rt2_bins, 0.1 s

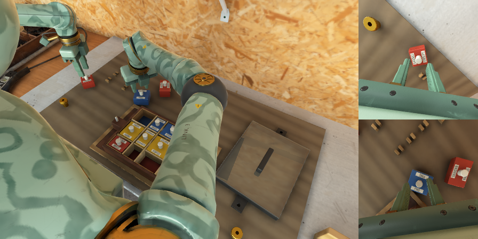R 545 173 85, 15 27 -95, 87 -49 0, 36. L 497 415 92, 0 0 -100, 88 48 0, 36. Base. Camera 114 -270 639, 53 34 -78, 54 -84 0

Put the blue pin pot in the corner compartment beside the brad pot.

0 128 128 123 128 128 128 172 128 128 128 128 128 128 172 128 128 128
